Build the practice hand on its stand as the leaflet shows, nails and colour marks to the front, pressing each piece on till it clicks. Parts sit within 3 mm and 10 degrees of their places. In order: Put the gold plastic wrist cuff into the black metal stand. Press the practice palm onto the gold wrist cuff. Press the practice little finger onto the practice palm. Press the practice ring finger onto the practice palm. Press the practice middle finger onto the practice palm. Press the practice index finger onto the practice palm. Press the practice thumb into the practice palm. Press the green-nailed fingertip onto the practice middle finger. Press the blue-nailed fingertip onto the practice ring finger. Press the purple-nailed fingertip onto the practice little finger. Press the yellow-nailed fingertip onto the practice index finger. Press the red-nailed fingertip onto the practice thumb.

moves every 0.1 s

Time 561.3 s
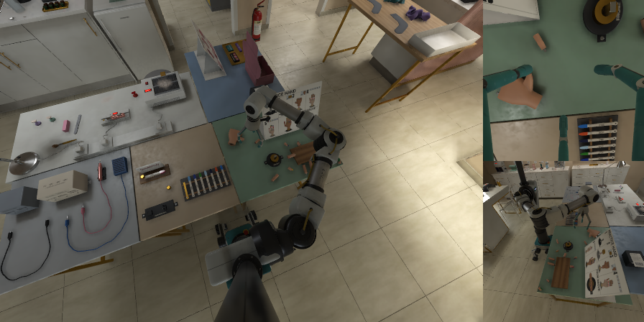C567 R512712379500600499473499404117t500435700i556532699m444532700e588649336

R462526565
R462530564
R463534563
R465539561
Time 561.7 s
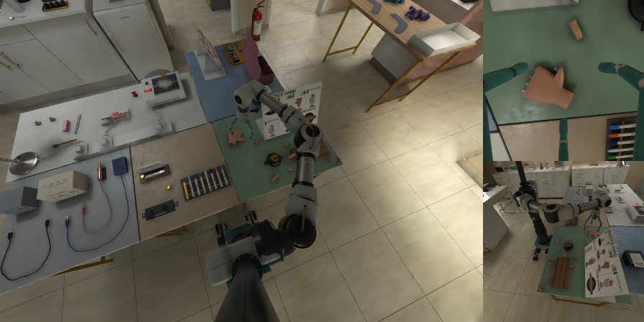C567 R500721400500600498473498404126t500430700i560535699m440535700e568652343

R468542556
R475538544
R482531531
R490519517
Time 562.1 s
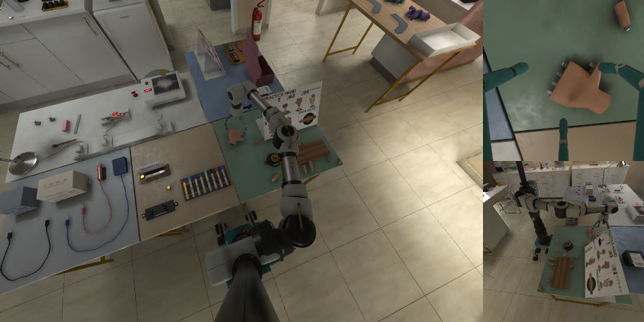C567 R491734416500600498473498404126t500430700i560535699m440535700e546658345

hold
hold
hold
hold
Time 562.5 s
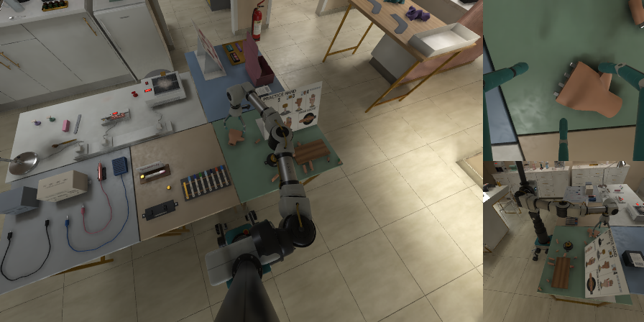C567 R490736418500600500473500404126t500430700i560535699m440535700e543659346

hold
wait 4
R500503498
R500508498
R500516498
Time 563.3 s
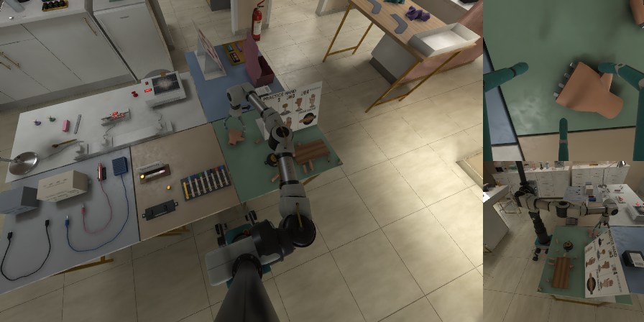C567 R490737418500600500473500404126t500430700i560535699m440535700e543660346

R499521498
R499521498
R499518498
R500513498
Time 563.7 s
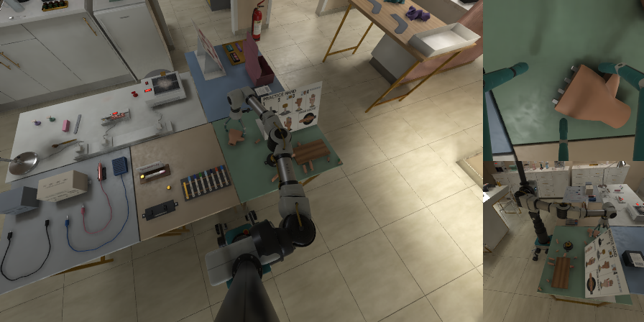C567 R490744418500600500473500404126t500430700i560535699m440535700e542663345

R500508498
hold
hold
hold
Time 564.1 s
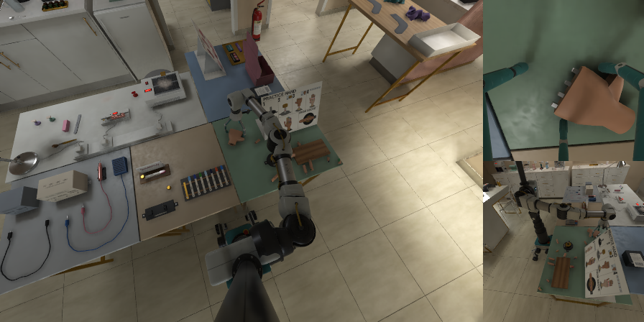C567 R490747418500600500473500404126t500430700i560535699m440535700e542664345

Ri489493500m511493500
Ri487492500m513493500
Rm511494500
Ri492496500m508496500
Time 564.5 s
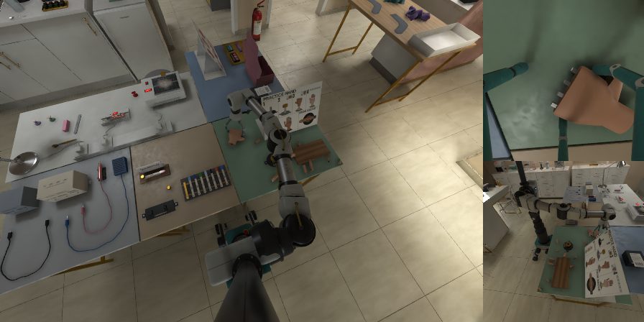C567 R490747418500600500473500404112t500430700i552529699m449529700e542664345

Ri487495500m512495499
Ri482494500m516494499
Ri479494499m519495499
Ri478495499m522496499
Ri477497499m524498499
hold
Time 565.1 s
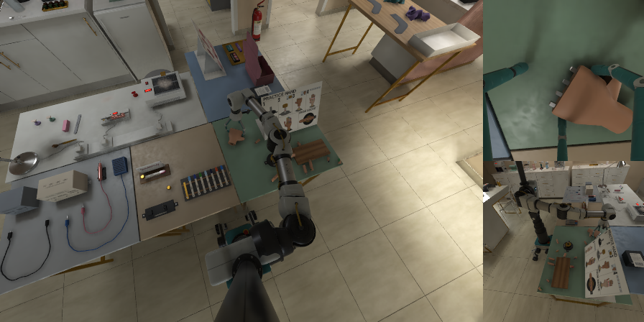C567 R490747418500600500473500404110t500430700i550527700m450526699e542664345

hold
R499494498
R499488498
R499477497
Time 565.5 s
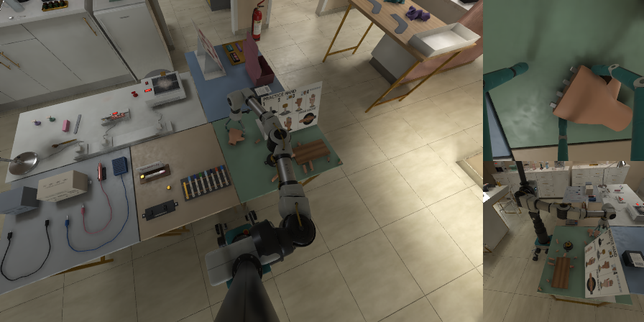C567 R490745418500600500473500404110t500430700i551527700m450527700e542664345

R499466495
R498456491
R497450488
R496447486
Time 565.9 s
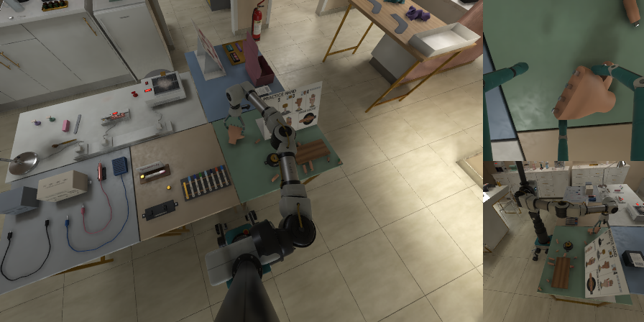C567 R489732416500600500473500404110t500430700i550527700m451527700e545658345

R496447485
R497455487
R497465490
R498479493
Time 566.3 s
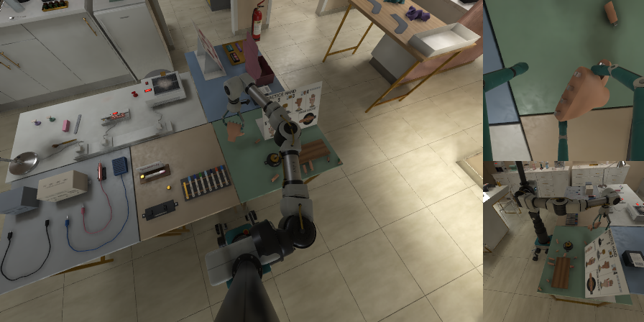C567 R489719413500600501473501404109t500430700i550527700m451527700e549651346

R499488496
hold
hold
hold
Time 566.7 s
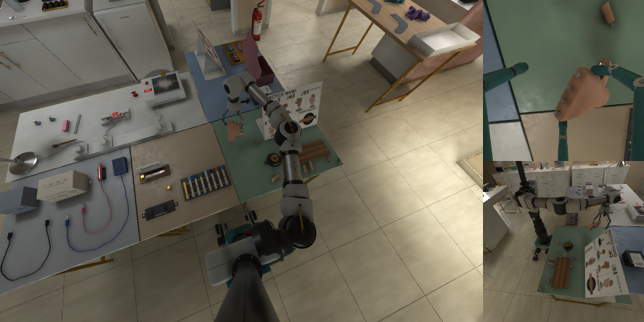C567 R489717412500600500473500404109t500430700i550527700m451527700e549650345

hold
R501495494500493503500
R503493490501486506500
R508489481503473511500
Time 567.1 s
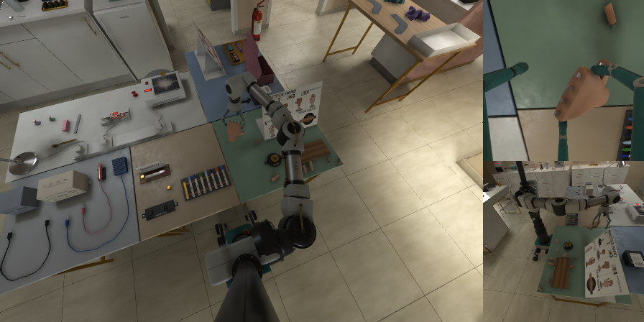C567 R489716411497600501481500402109t500430700i550527700m451527700e552650345

R512488474505462515500
R515488467507454518500
R516490464510450520500
R516493462513449520500
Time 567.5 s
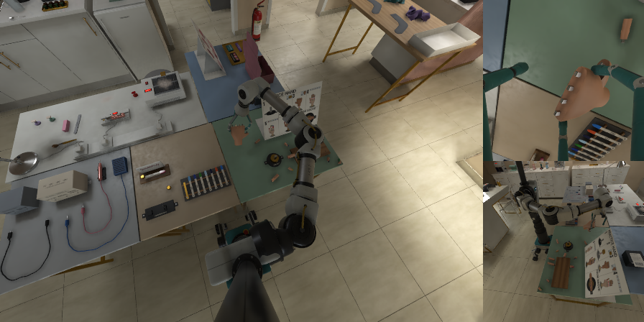C567 R492713402476597503530510405109t500430700i550527700m451528700e573654342

R516497461516450520500
R516500461520451520500e568523467
R516502461522452520500
R516505461525453519500
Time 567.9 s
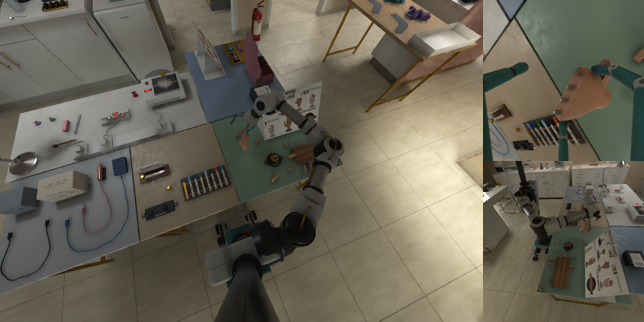C567 R495713390454589505569539439110t500430700i551527700m451528700e595661332

R515508463527455519500
R513513468527461517500
R511516474524468514500
R507515483516478510500
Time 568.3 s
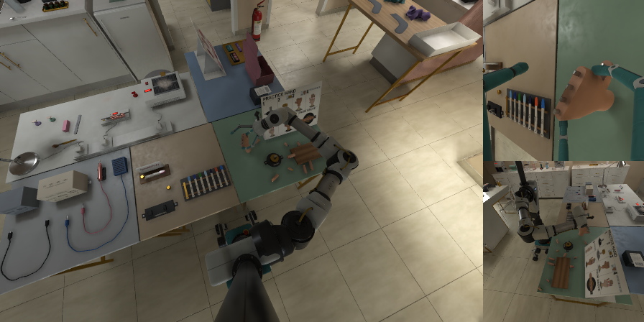C567 R498717380437577505576563485110t500430700i551528700m451528700e610667319

R503512490509487506500
R500507495
hold
R499500498
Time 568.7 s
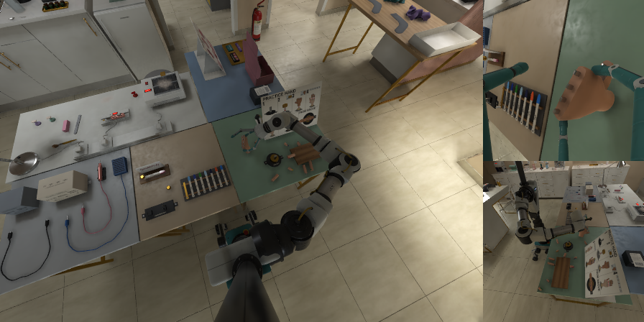C567 R498719379433574504574567494110t500430700i550528700m451528700e613669316

hold
hold
R500498499501500499500
R499498499
R497499499
